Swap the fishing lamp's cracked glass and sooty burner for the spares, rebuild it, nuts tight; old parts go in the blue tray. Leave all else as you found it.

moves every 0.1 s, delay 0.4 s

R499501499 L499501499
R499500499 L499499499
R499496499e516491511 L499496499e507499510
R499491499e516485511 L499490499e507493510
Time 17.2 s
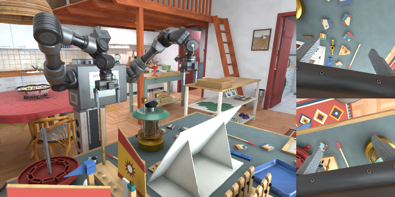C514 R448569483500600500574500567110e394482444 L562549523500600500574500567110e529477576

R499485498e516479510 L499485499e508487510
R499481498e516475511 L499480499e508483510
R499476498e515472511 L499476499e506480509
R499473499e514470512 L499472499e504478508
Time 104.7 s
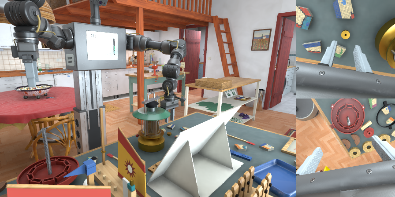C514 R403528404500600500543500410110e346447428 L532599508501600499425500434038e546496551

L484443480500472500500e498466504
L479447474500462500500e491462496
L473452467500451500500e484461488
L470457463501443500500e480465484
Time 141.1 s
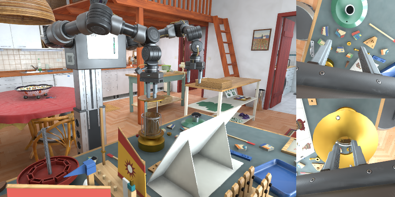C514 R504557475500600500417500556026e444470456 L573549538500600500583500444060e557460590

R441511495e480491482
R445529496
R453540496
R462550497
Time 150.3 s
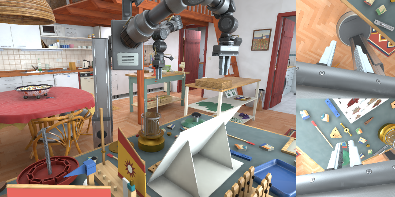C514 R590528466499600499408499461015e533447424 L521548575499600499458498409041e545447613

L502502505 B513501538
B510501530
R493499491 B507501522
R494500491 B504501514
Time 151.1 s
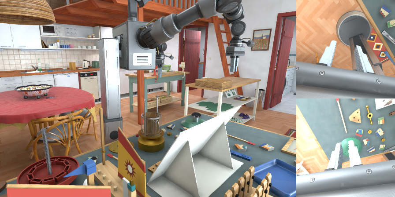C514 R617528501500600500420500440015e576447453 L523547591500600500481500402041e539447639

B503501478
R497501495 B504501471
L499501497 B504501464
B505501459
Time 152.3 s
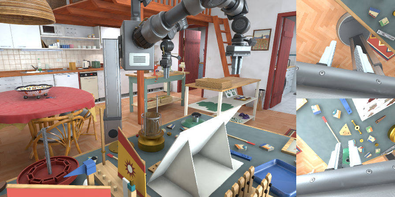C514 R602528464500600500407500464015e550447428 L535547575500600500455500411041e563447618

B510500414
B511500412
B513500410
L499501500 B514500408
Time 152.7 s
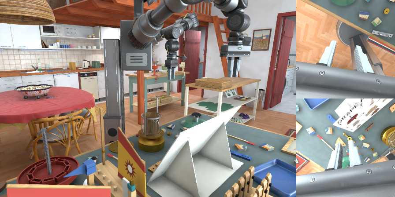C514 R587529442500600500402500481015e532447417 L541547563499600500440500420041e574447603

B514500406
B513500404
B513500403
B513500403
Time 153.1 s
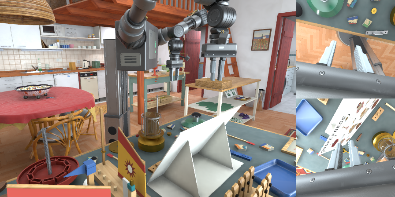C514 R559528417500600500400500505015e501447406 L544547545500600500423500437041e585447577

B512500403
B512500405
B513500407
B513500408
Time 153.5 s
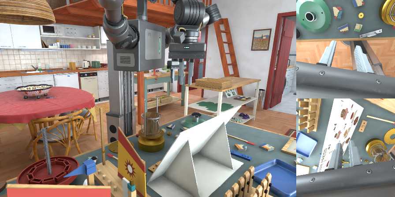C514 R525529398500600500405500530015e467447402 L542547526500600500409500459041e591448546

B513500408
B512500410
B511500415
B510500418
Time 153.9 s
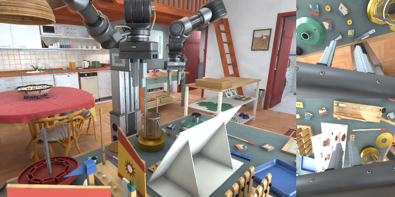C514 R488529388500600500415500553015e435447407 L537547508500600500402500483041e591448516

B510500423
B510500428
B510500432
B509500436
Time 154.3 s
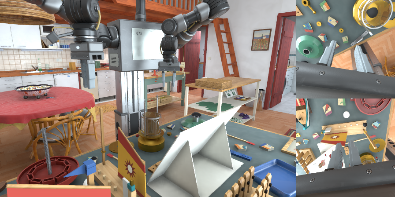C514 R450529389500600500431500572015e404447419 L526547493500600500400500507041e582448488

B508501439
B507501446
R490508491 B507501453
L491501496500500499500 B506501459
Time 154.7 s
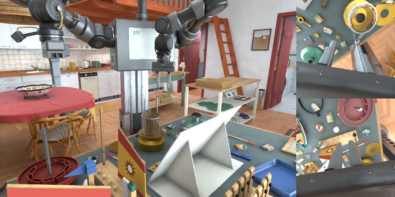C514 R424527396500600500445500584015e382447434 L519547484500600500403500525041e569448467

R495502500 B505501465
B504501472
B503501479
B502501486
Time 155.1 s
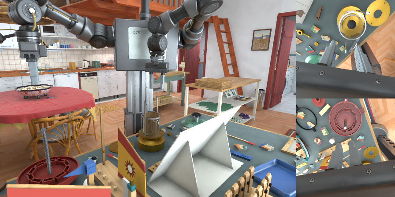C514 R403528402500600500458500591015e365449449 L509547476500600501408500539041e553448452

R505503492 B501501493
L504503494
R506501494
hold
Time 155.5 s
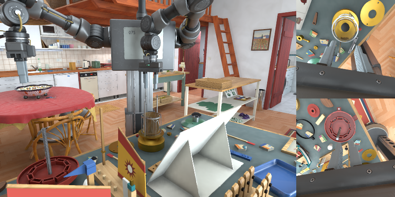C514 R391528410500600499465501594015e358448459 L503546475500600499411501546041e546449444

hold
R502501497500499500500
hold
hold
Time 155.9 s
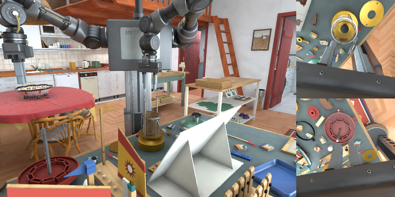C514 R390528409500600500466500594015e360448457 L502547474500600500412500547041e549449443

hold
hold
hold
hold
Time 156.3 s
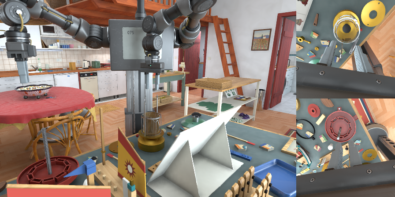C514 R393528408500600500465500594015e360447456 L505547473500600500411499546041e550449443

L492503505500499499500 B500500500
L497509506500498500500
L502519506500498500500
L505525504
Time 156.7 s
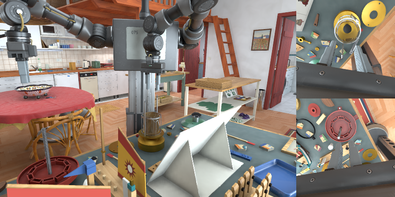C514 R394528408500600500465500594015e357449459 L505547473500600500411499546041e544448444

L506521500501499500500
hold
hold
L504502496
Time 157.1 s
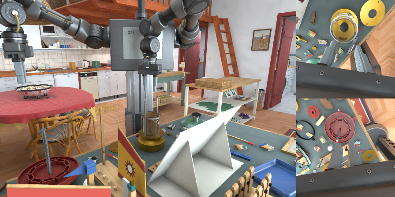C514 R390528410501600499465501594015e357449459 L502551477501600500411501545041e543451443

hold
L501507496
L500517495
L498529495
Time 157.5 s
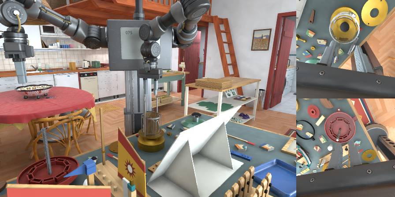C514 R391528409500600500465500594015e360448456 L504554477500600500410500544041e546457441

L496540497
L494546498499500500500
L492549500
L492544502
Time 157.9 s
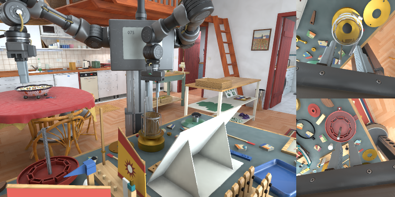C514 R393528408500600500465500594015e360448456 L506559476500600501410500544041e546459441

L493539502
L497529499
L501519498
L503510496500500500519
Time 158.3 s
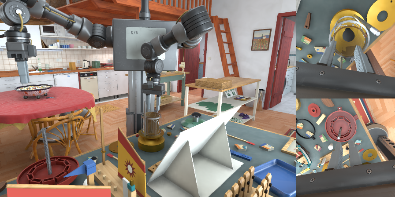C514 R393528408500600500465500594015e357449459 L506576475499600500410499544041e540475439

L504505496
hold
hold
hold
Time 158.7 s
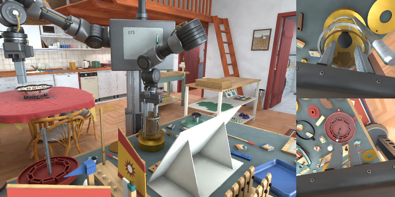C514 R390528410501600499465501594015e358448459 L504585476500600500410500544041e541487438

hold
hold
hold
hold
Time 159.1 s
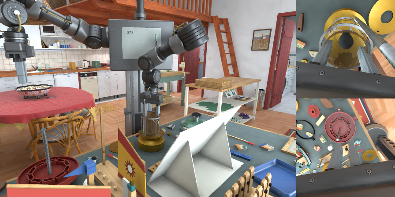C514 R392528409500600500465500594015e359448457 L504586476500600500410500544057e543488438

hold
L499494498
L499483498
L499468499
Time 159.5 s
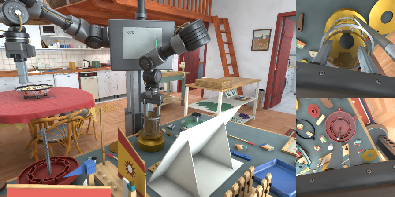C514 R392528409500600500465500594015e360448457 L505586475499600500410499544057e544488438

L498457500
L497451500
L496449500
L495448500e518444508
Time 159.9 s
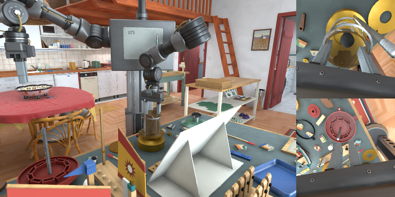C514 R392528408500600500465500594015e358448458 L505580475499600500410499544057e542482438

L494445500
L495443499
L498444497
L503451488501496501500
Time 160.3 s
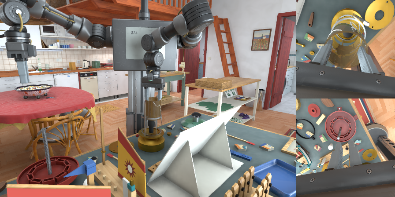C514 R393528408500600500465500594015e357449459 L506563475499600500410500544057e541468439

L508459476501491501500
L515467461501486500500
L520471451500482500500e555480515
L525474446500480500500
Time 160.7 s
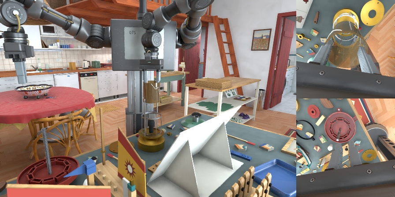C514 R391528409500600500465500594015e357449460 L504541475500600500410500544057e545446445

L528477447500479500500
L532479448500479500500
L533481450500480500500e539487519
L534482453500480500500e535484522
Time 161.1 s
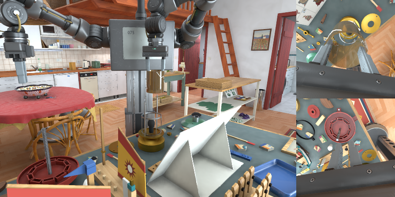C514 R391528409500600500465500594015e358448458 L509527461500600500403500526057e562437450

L534483456499480499500e534487521
L535484460499480499500e537494519
L538486462499481499500e536493520
L544488463500481499500e536494520
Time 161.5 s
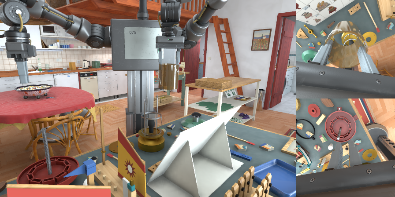C514 R394528408500600500465500594015e358448458 L523519441499600501400499498057e575433454

L551492464500481499500e535499517
L556495467500481500500e536505514
L559497468500482500500
L558499472500482500500
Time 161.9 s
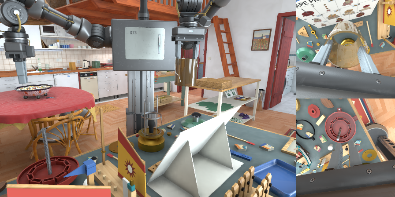C514 R391528409500600500465500594015e356449460 L538513426499600500404499472057e582428459

L556500476500482499500
L554502481499483499500
L554503484499483499500
L556508487500483499500
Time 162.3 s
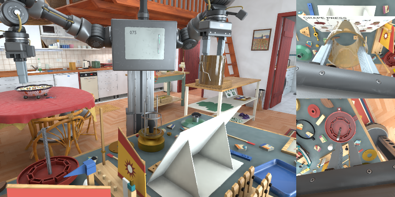C514 R393528409500600500465500594015e357449460 L560511414499600501414499450057e589428463

L559512489500484499500
L560519491500484499500e526518506
L558524494500485499500
L552530497500486500500
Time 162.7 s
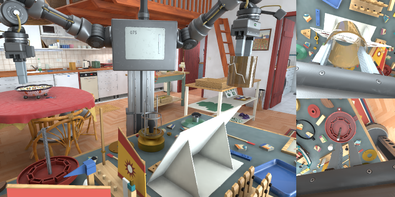C514 R392528409500600500465500594015e356449460 L581511406499600500428499431057e596432464

L545535500500488500500
L537544502500490499500
L529551502499492499500
L517558501e525546500
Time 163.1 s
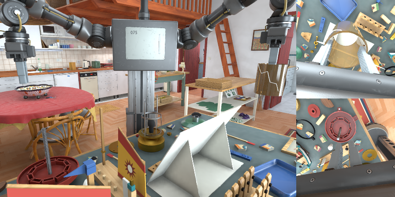C514 R393528408500600500465500594015e356449460 L607520403499600501445500416057e604440464

L508561501500498500500e521550498
L501563501e515550496
L498562500e512550497
L496562500e509552497
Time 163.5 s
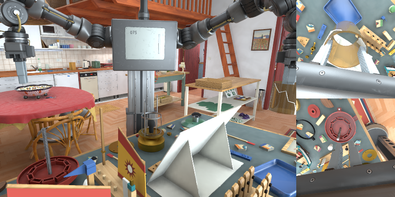C514 R392528409500600500465500594015e356449460 L619536403500600500455500411057e610449463

L496562501e505548496
L497562501e499546495
L498560501
L498550500
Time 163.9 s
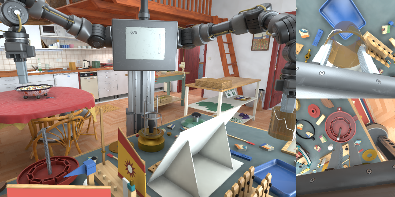C514 R392528408500600500465500594015e356449460 L621560403499600501455500411057e614466461

L498537500
L497519500
L497507502
hold
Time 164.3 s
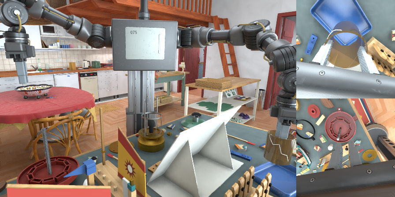C514 R392528409500600500465500594015e356449460 L621584403499600501455500411057e613483457

hold
hold
hold
L498510500
